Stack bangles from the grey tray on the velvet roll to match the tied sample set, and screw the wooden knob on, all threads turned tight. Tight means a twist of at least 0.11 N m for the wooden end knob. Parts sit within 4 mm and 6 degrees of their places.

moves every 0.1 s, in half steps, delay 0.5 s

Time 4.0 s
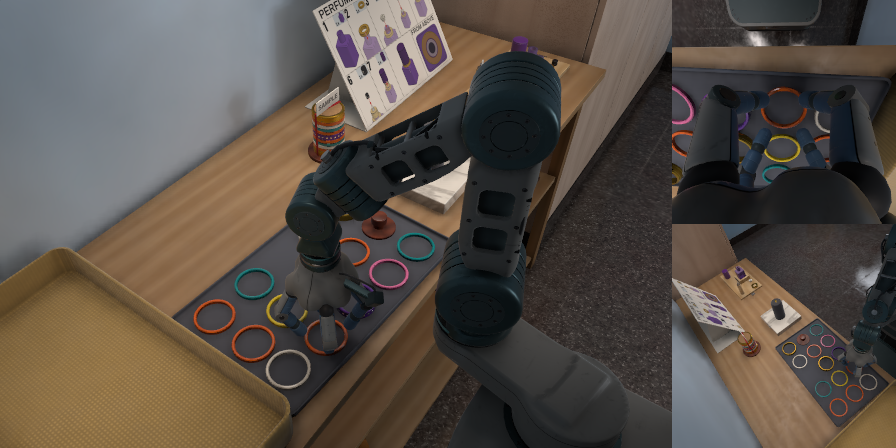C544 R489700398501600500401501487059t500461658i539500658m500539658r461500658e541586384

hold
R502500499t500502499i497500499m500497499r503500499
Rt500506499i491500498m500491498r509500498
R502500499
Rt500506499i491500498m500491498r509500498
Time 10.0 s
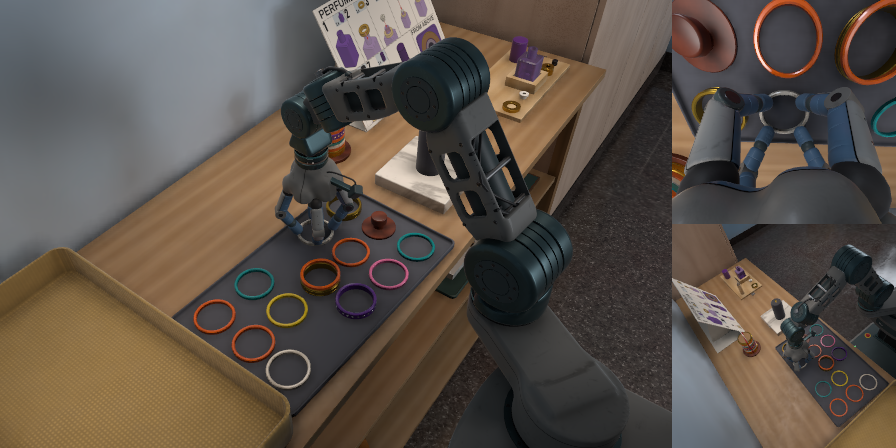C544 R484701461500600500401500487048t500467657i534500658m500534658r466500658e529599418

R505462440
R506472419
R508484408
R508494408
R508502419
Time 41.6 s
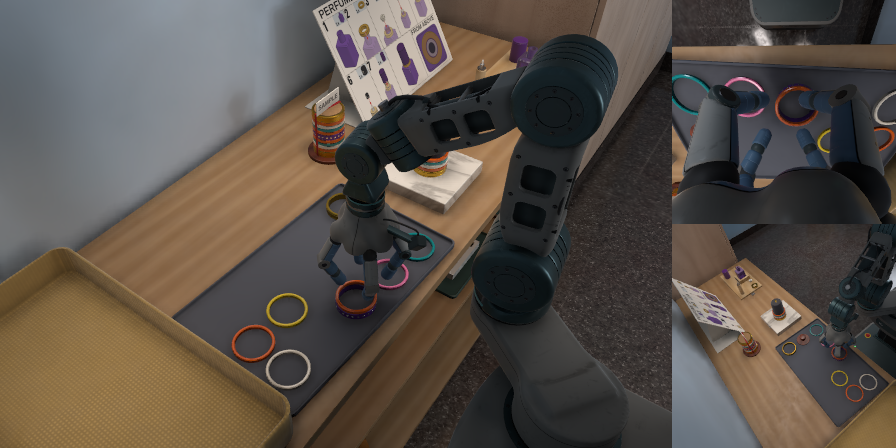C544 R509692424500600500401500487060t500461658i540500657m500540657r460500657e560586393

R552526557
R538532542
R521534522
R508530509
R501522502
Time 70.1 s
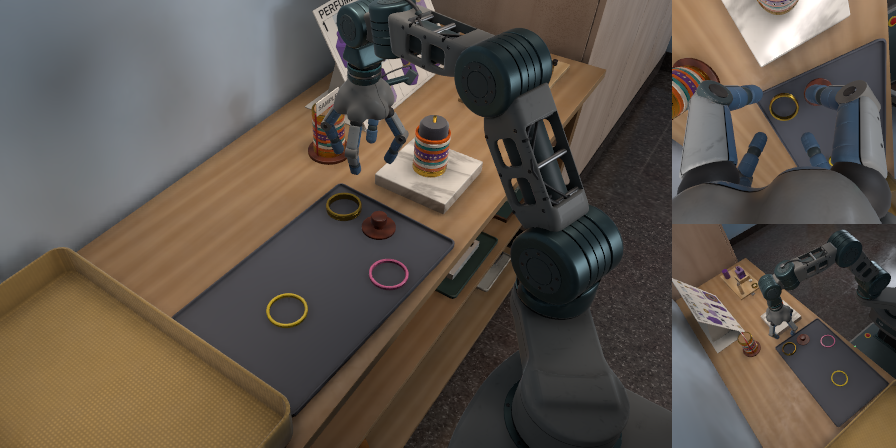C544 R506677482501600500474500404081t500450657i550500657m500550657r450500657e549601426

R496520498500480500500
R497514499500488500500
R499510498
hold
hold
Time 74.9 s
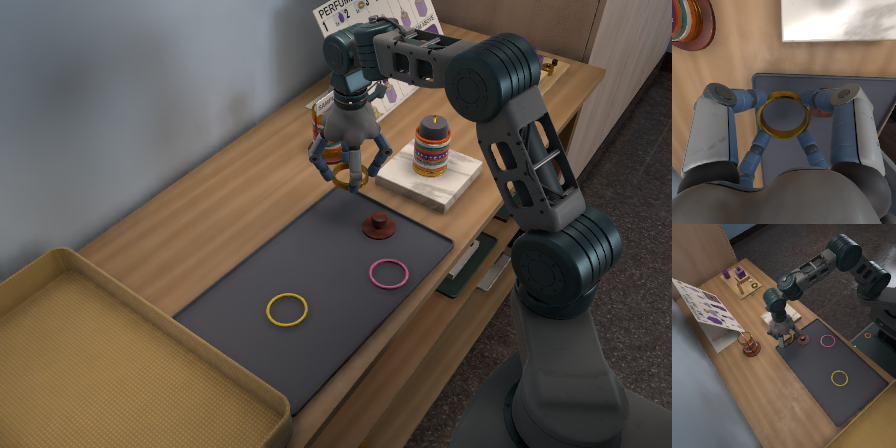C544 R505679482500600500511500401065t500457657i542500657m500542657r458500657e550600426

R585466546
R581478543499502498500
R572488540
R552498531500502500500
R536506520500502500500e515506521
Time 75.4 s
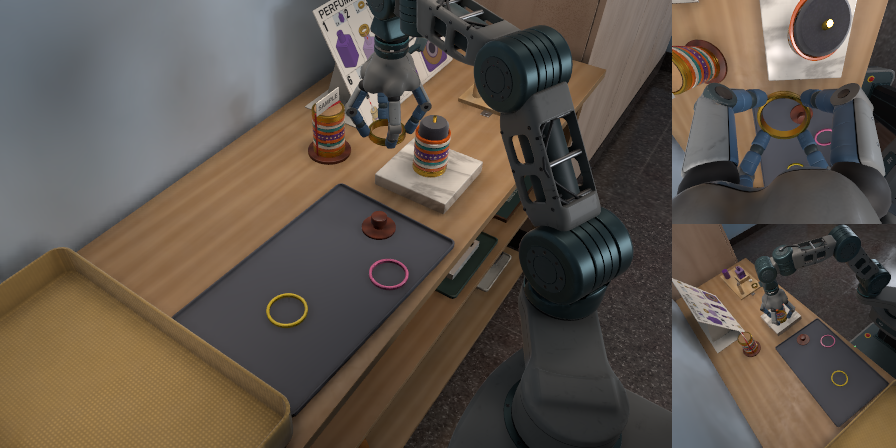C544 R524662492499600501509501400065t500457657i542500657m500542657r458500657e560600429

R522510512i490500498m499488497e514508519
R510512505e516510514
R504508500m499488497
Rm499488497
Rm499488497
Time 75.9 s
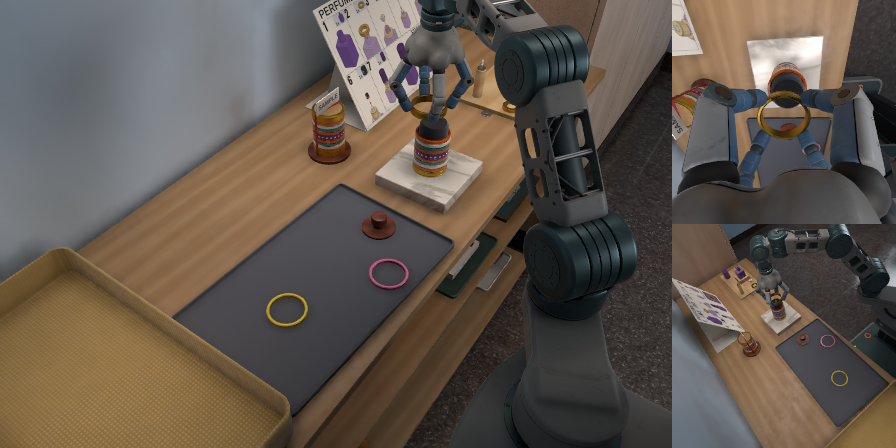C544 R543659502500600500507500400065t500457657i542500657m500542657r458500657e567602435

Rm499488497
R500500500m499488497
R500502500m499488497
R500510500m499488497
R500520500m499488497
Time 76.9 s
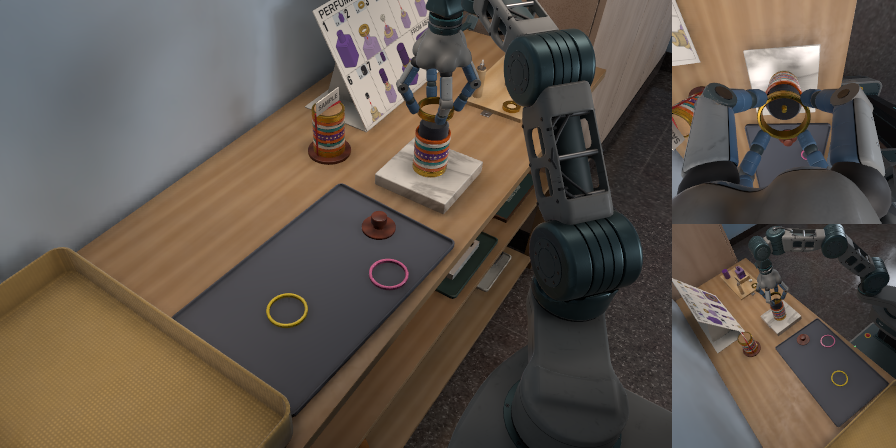C544 R545662503500600500507500400065t500457657i542500657m500542657r458500657e571606438

R500512500m498488497
Rm498488497
R499500498m498488497
Rm498488497
Rt500507498m498488497
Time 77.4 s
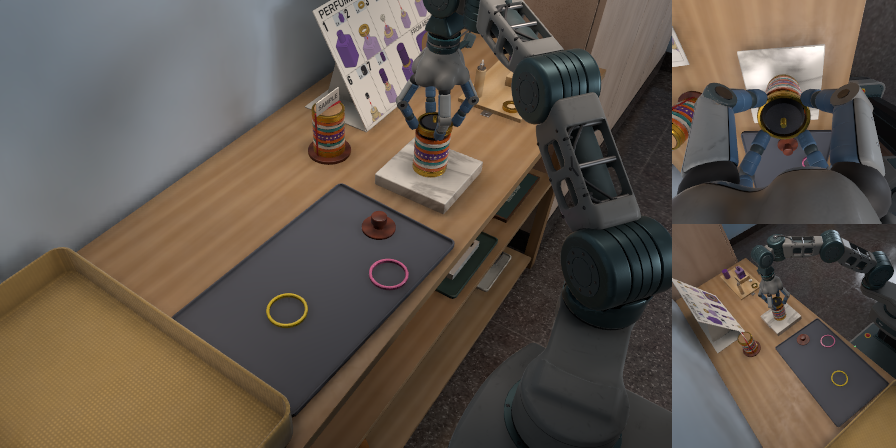C544 R545671503500600500507500400065t500457657i542500657m500542657r458500657e575615441

Rm498488497
Rt500503499i495500499m499494499r506500499
R500500500t500499500i501500500m500499500r499500500
Rt500498500i502500500m500502500r498500500
Rt500496500i504500500m500504500r496500500
Rt500494500i507500500m500507500r494500500
Ri506500500r494500500
Rt500497501
hold
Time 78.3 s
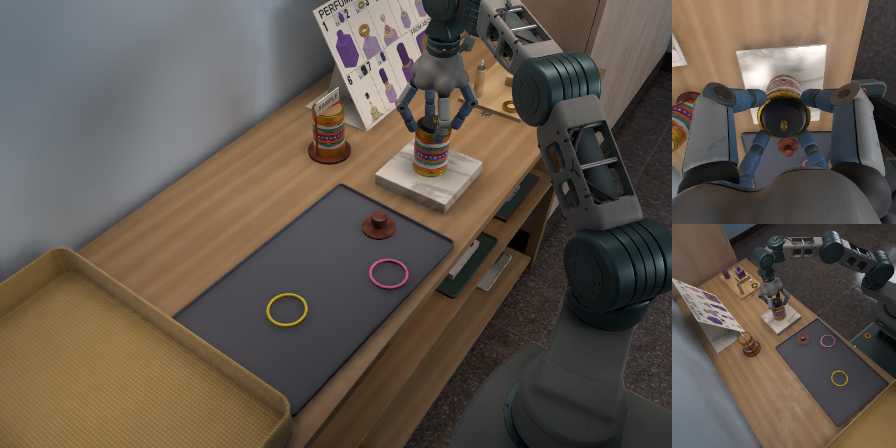C544 R545672503500600500507500400068t500456657i544500657m500543657r456500657e576616441

hold
Rm500501500
R500494500
R500482500
R498464497
R493446493500502500500
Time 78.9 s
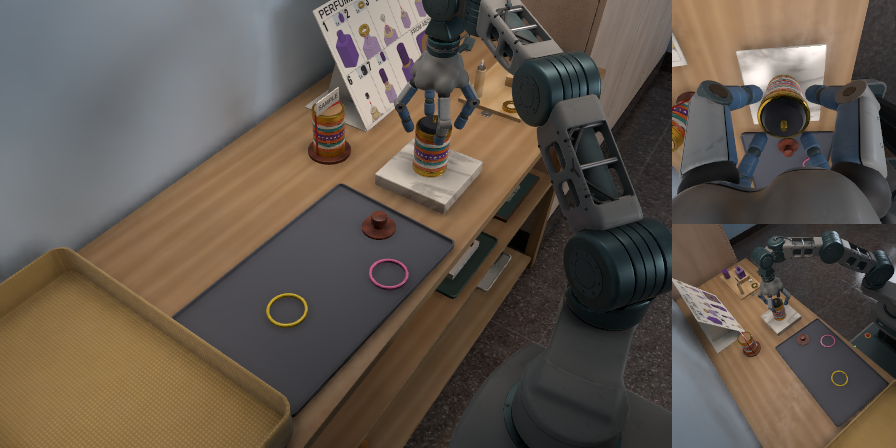C544 R545672503500600500507500400081t500450658i550500657m500550657r450500657e576616441

R481444477
R462458451
R450480432
R443508420500502500500
R438534416
R437550414498502501500
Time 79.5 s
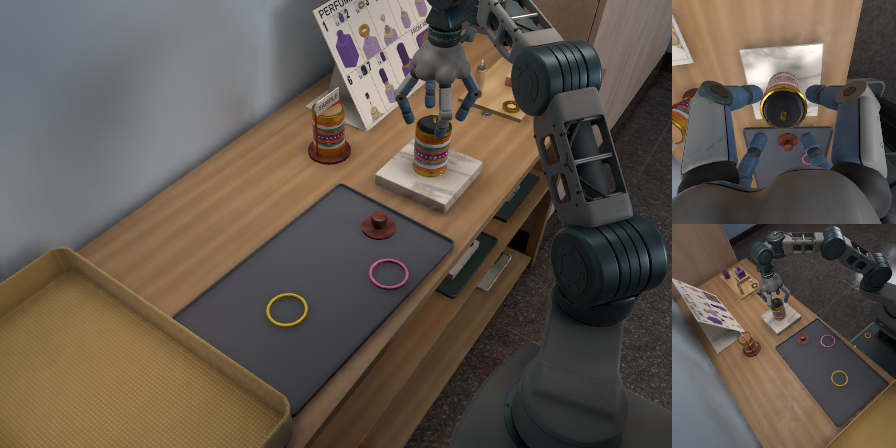C544 R544664502499600500506500400081t500450658i550500657m500550657r450500657e571605437

R440560419498502501500
R445570423498502501500
R453572435498502501500
R464570450498502501500
R474562466
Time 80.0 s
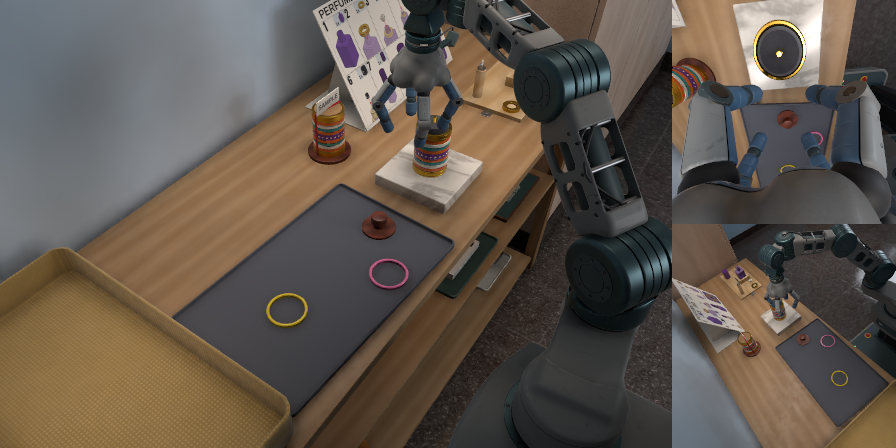C544 R530664483500600501505501400081t500450658i550500657m500550657r450500657e572610428

R486548481
R494534490
R498522497
hold
R500502500
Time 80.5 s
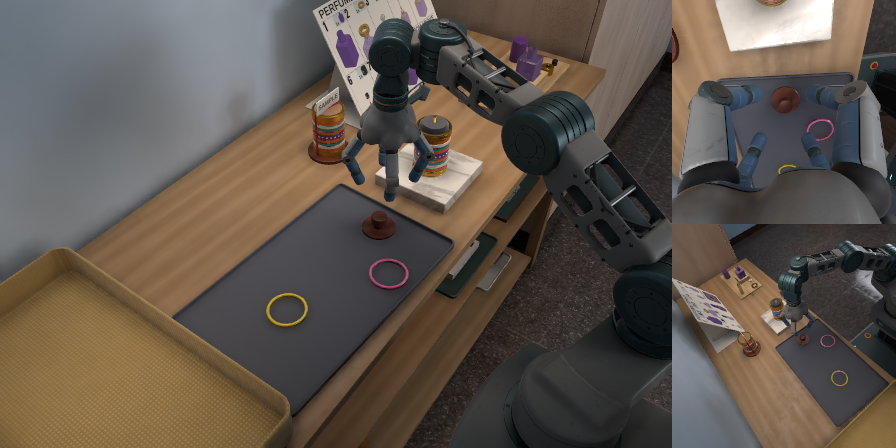C544 R517681467500600501503501400081t500450658i550500657m500550657r450500657e569627422

hold
hold
hold
R499510498t500512500i488500500m500489500r511500500
R498522497
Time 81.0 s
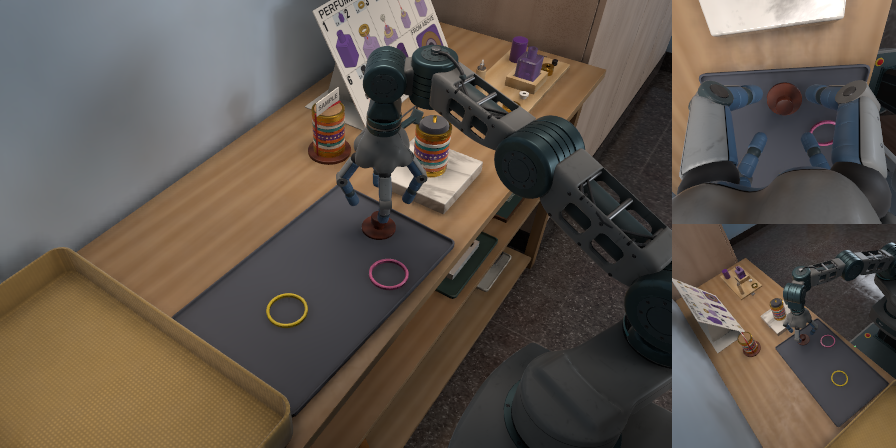C544 R516687465500600500503500400081t500450658i550500657m500550657r450500657e568631421

R500534496t500513500i488500500m500488500r511500500
R501540497t500506500i489500500m500488500r511500500
R500538500t500506500i495500500m500496500r504500500
R500532500t500504500i495500500m500496500r504500500
R500520500t500502500i499500500m500499500r501500500
R500512500t500507498i489500497m500489497r510500497
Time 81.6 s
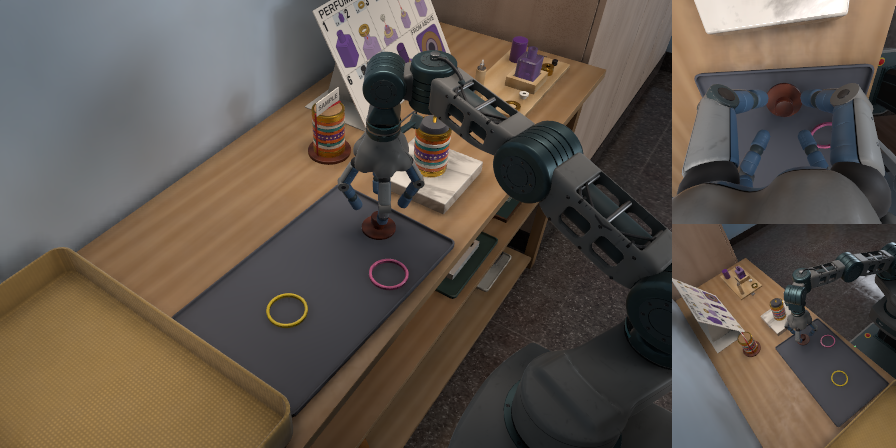C544 R516691464500600500503500400059t500462658i540500657m500540657r460500657e568635421

Rt500501500i498500500m500498500r503500500
Rt500505498i492500498m500493498r507500498
Rt500497501i503500502m500503502r498500502
Ri503500501
Rt500497501
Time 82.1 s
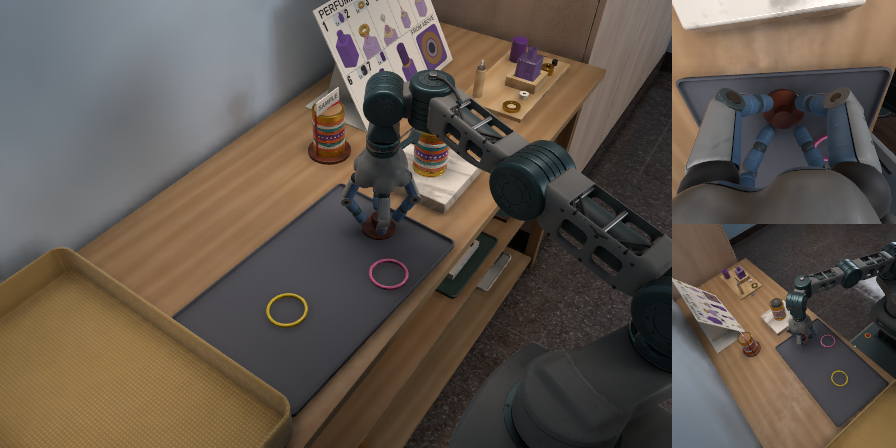C544 R516699464500600500503500400044t500469657i532500657m500532657r467500657e568642421

Rt500512500i489500500m500490500r510500500
Rt500512500i488500500m500488500r512500500
Rt500512500i489500500m500488500r512500500
Rt500502499i496500498m500494498r505500498
Rt500506496i490500494m500489494r511500494
Rt500510493i484500491m500483490r517500490
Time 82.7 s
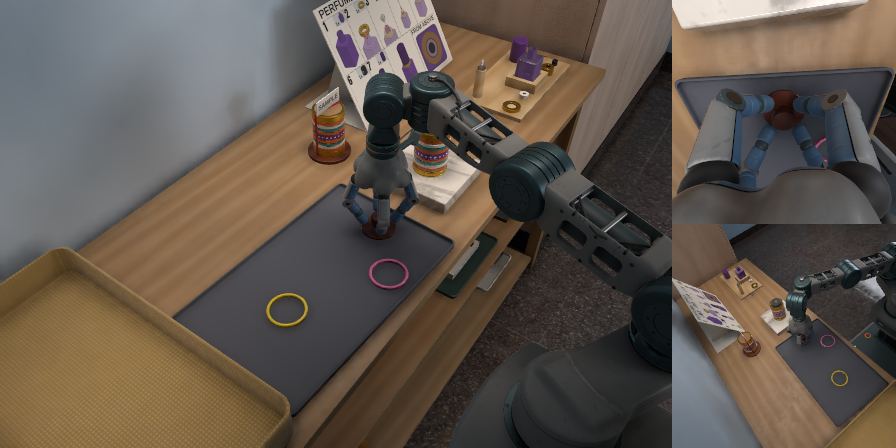C544 R516699464500600500503500400043t500469658i530500657m500531658r469500658e568643421

Rm500483490
Ri484500492m500483491
Rr517500492
hold
hold
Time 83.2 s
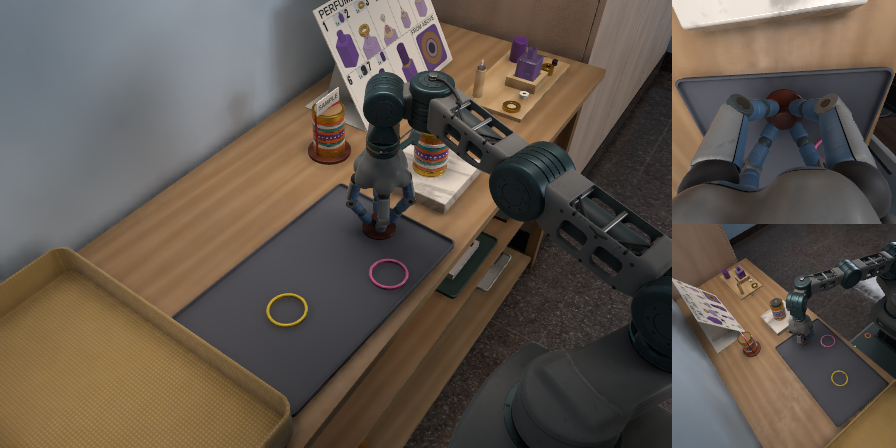C544 R516699464500600500503500400026t500478657i522500657m500523658r477500658e568642421

hold
R500494500
R500484500
R500466500e501466494
R500448500e502448492
R503428505
R511414514
R519406526
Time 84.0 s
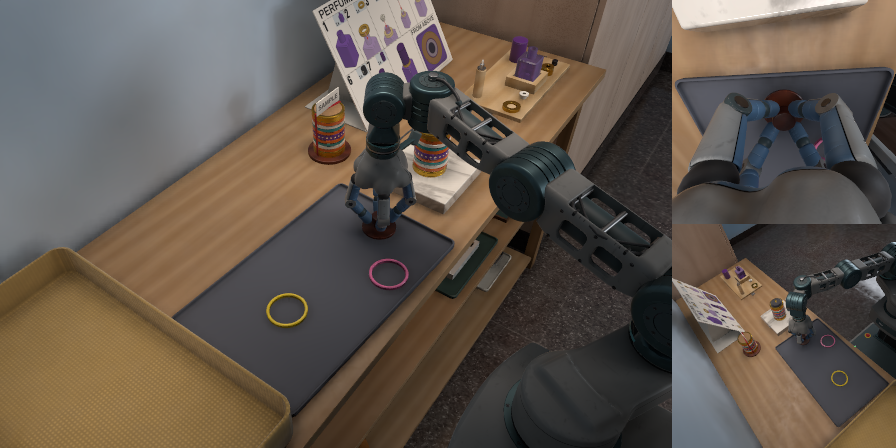C544 R516698464500600500503500400025t500478656i521500657m500523657r477500657e568641421

R528406537
R537414548
R543422558
R547434565
R552444571
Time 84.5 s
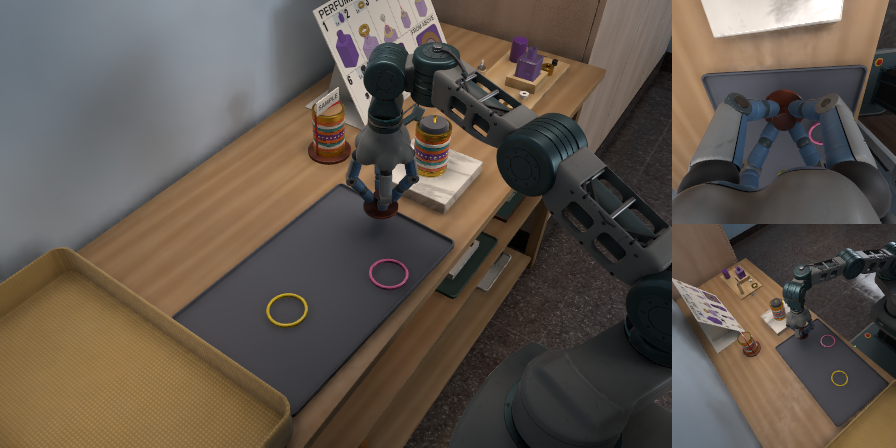C544 R517681466500600500503500400025t500479656i521500657m500523657r477500657e570622422

R552458569
R546474563
R536486550
R527498540
R517502527
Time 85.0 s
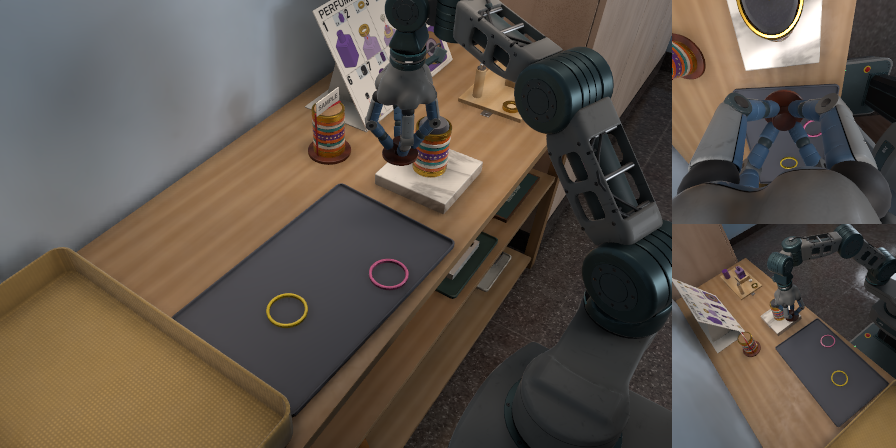C544 R528661480499600500504500400025t500479656i521500657m500523657r477500657e572602427

R510504515
R503504505
hold
hold
hold
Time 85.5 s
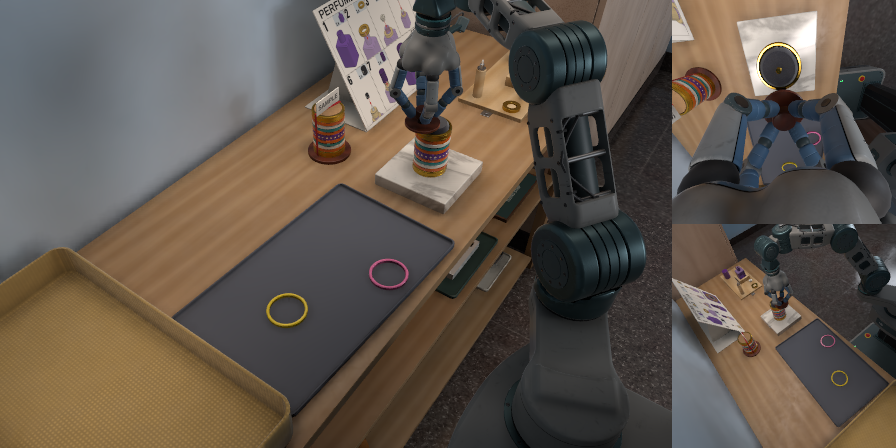C544 R538656493499600500503500400025t500479656i521500657m500523657r477500657e569599431

hold
hold
hold
hold
R500500500
R501500502t500509497i484499492m500482491r518499491
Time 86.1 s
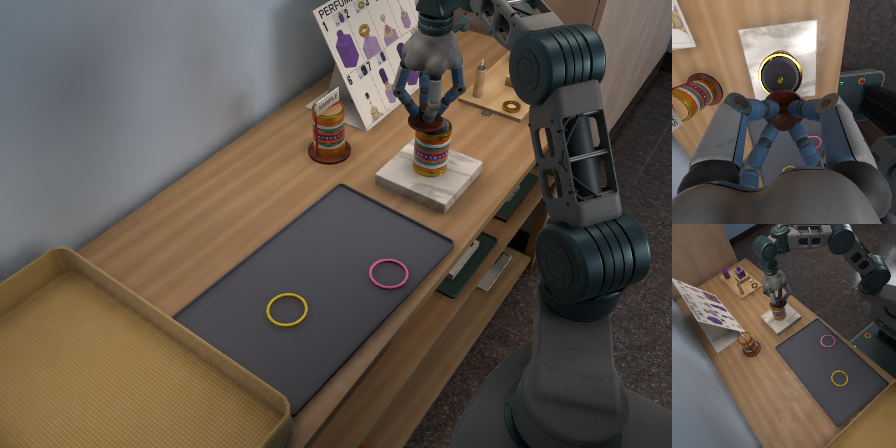C544 R539657494500600500503500400025t500479656i521500657m500523657r477500657e570601432

R504500507
R510500515
R519500526
R524502535e476500508
R520502532e475502509
R515502524e481504512
R512496519e493506511
R507500512e501508509
R500502504e504506507
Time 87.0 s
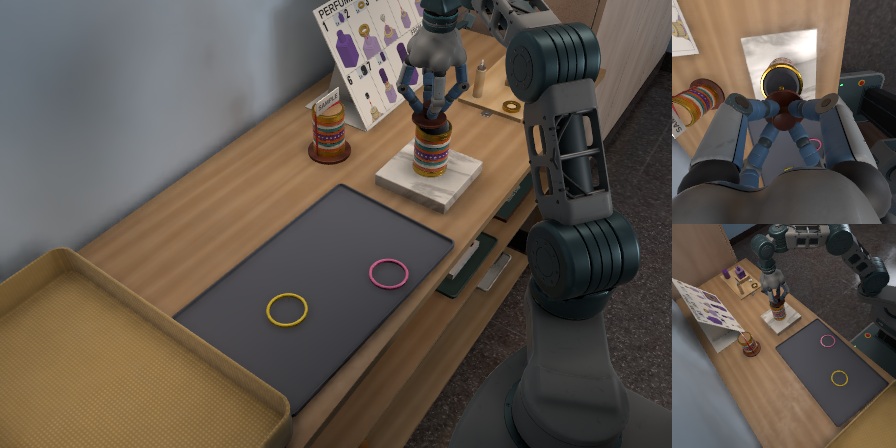C544 R543658499499600500503500400025t500478657i521500657m500523657r477500657e567601434

R499502503e507504507
R501502502e510504505
R500504500e512506504
R499508498e512506504
R499508498
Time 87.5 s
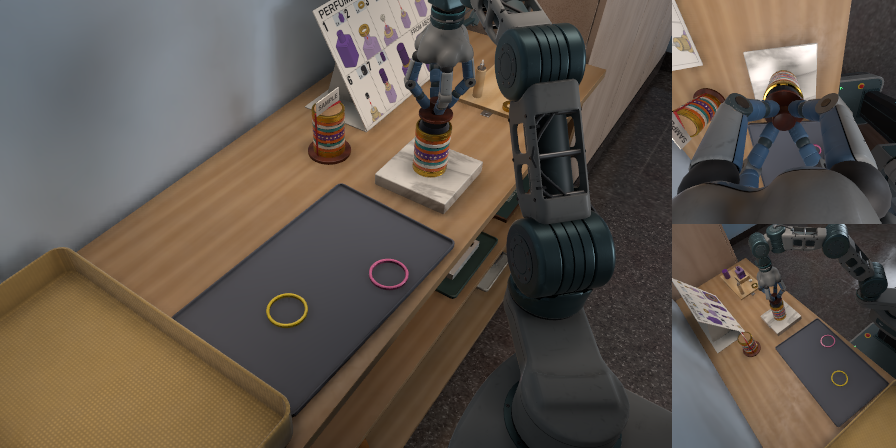C544 R545659503500600500503500400025t500478657i521500657m500523657r477500657e565602435

hold
R502502499
hold
hold
R500504500
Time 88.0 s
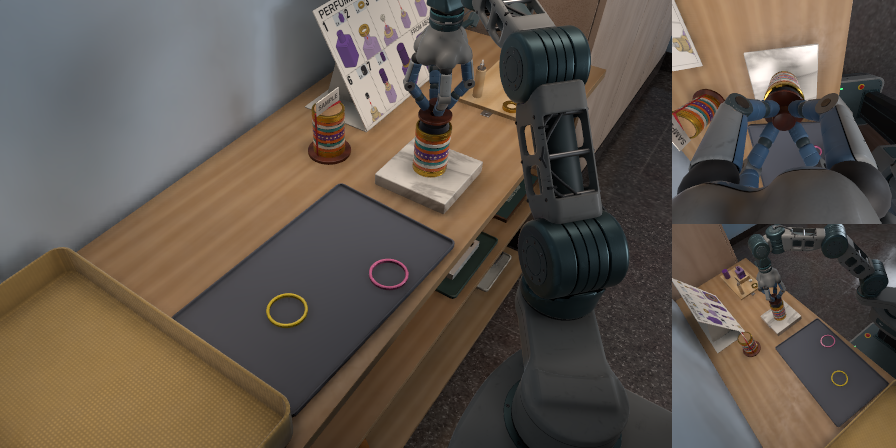C544 R545660503500600500503500400025t500478657i521500657m500523657r477500657e568604437

R500508500
R500508500
R500506500500508500500t500509496i484499492r518499491
R500502500500544500500i484499492r518499491
R500502500500582500500i484499492r518499491
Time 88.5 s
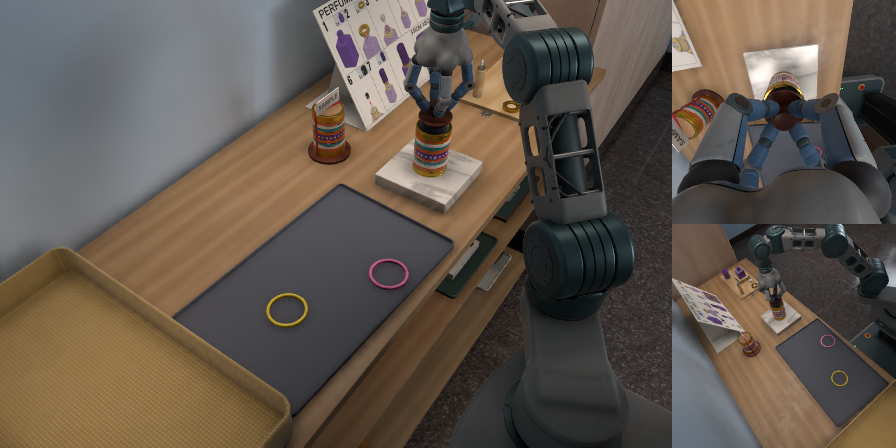C544 R545661503500600500503500400025t500478657i521500657m500523657r477500657e569604437

R500502500500598500500i484499492r518499491
R501502502500600500500i484499492r518499491
R501502502500602500500i484499492r518499491
R499502503500604500500i484499492r518499491
R499502503500606500500i484499492r518499491
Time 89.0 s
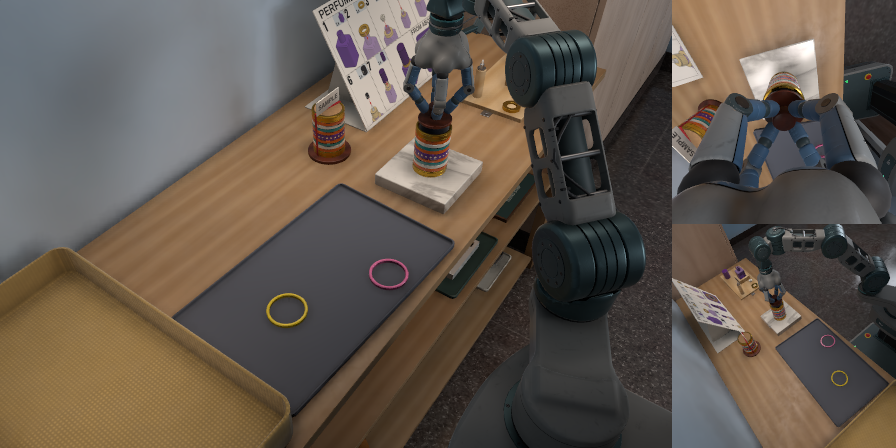C544 R545662503500600500473500404025t500478657i521500657m500523657r478500657e571606437

R499502503500606500500i484499492r518499491e472512501
R499502503500606500500i484499492r518499491
R501502502500608500500i483499491r517499491
R499502503502608499500i483498491r517498491
R499502503502606499500i483498491r517498491
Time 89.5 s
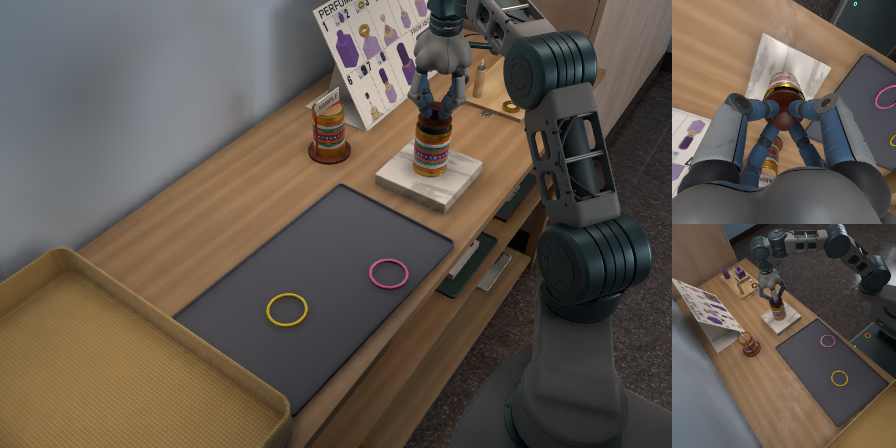C544 R545662503500600500406500465025t500479657i522500657m500523657r478500657e569604435

R501502502501606497500i483498492r517498492
R501502502499606498500i484498492r517498491
R502502503500606500500i484498492r517498491
R502502503500606500500i484498492r517498491
R502502503501608497500i484498492r517498492
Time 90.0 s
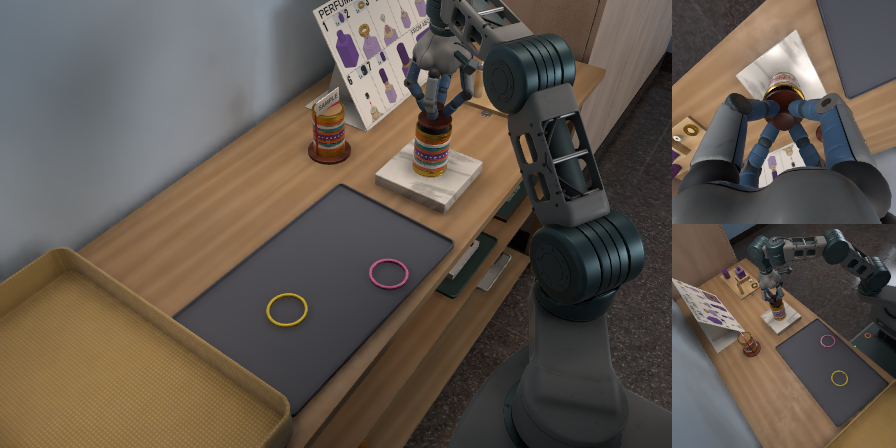C544 R545662503499600500418499558025t500478657i522500657m500523657r478500657e562606437

R501502502501608497500i484498492r517498492
R501502502502606499500i484498492r517498492
R502502503500606500500i484498492r517498491
R502502503500606500500i484498492r517498491
R501502502500606500500i484498492r517498491
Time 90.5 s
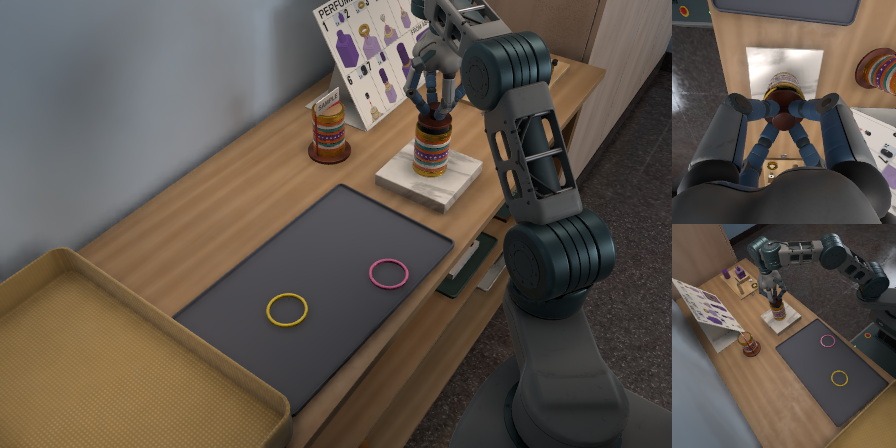C544 R545662503500600500502500600025t500478657i522500657m500522657r478500657e554606438

R503502501500606500500i484498492r517498491
R503502501500608500500i484498492r517498492
R503502501499608498500i484498492r517498492
R503502501499606498500i484498492r517498492
R503502501500606500500i484498492r517498491
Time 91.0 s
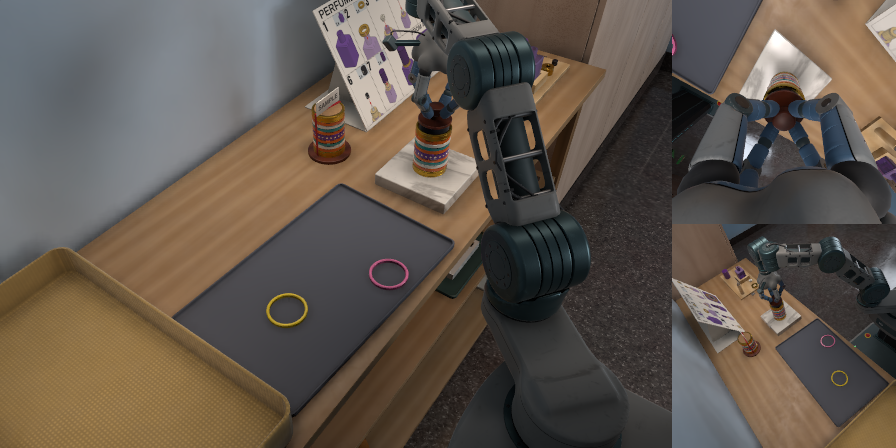C544 R545662503500600500589500546025t500478657i522500657m500522657r478500657e549606438

R503502501500606500500i484498492r517498491
R501502502500606500500i484498492r517498491
R501502502500606500500i484498492m501482491r517498491
R500502500500608500500i484498492m501482491r518498491
R500502500499604498500i484498492m501482491r518498491
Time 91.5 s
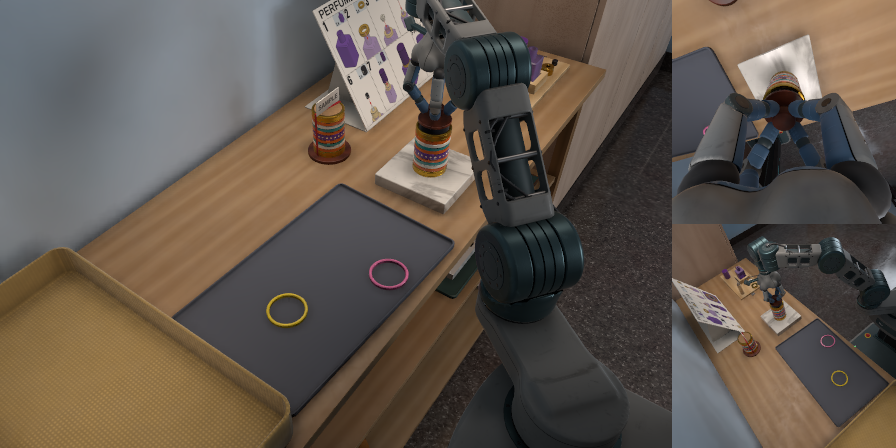C544 R545662503500600500592500461025t500478657i522500657m500522657r478500657e548606438

R501502502499572498500i484498492m501482491r517498491
R501502502500530500500i484498492m501482491r517498491
Ri484498492m501482491r517498491
Ri484498492m501482491r517498492
Ri484498492m501482491r517498492
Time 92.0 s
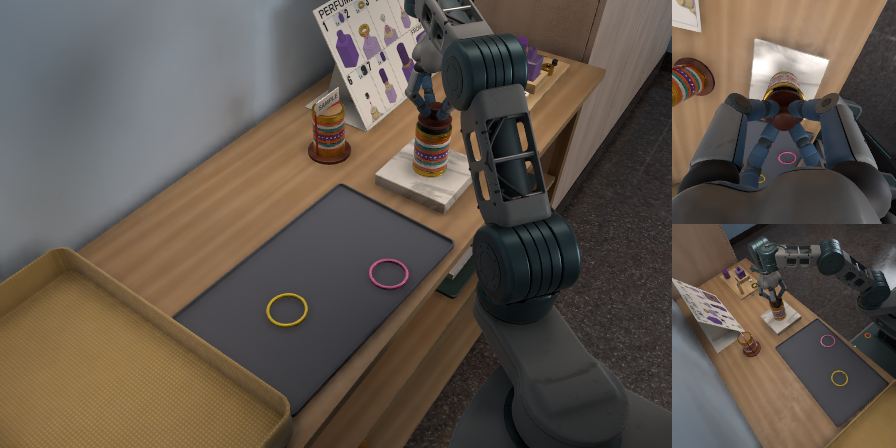C544 R545662503500600500519500402025t500478657i521500657m500522657r478500657e548606438

Rt500505497i490498495m500489495r511498495
Rt500501499i498500499m500498499r502500499
Rt500498500i502500500m500502500r498500500
Rt500496500i504500500m500504500r496500500
Rt500491500i508500500m500508500r492500500
R500500500t500490500i510500500m500510500r489500500
Rm500507500r493500500
Rt500497501i504500501
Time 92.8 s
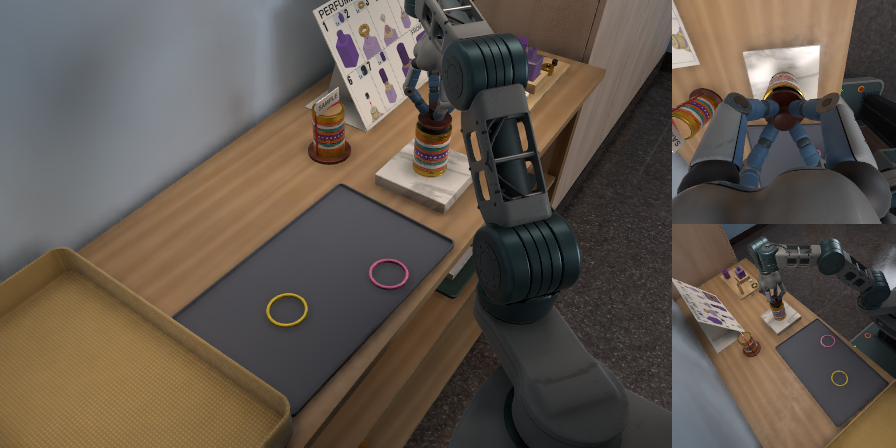C544 R545662503500600500506500400029t500477657i523500657m500524657r476500657e548606438

R500500500500482500500r500500501
R500500500500440500500
R500500500500404500500
R500500500500390500500
R500500500500386500500
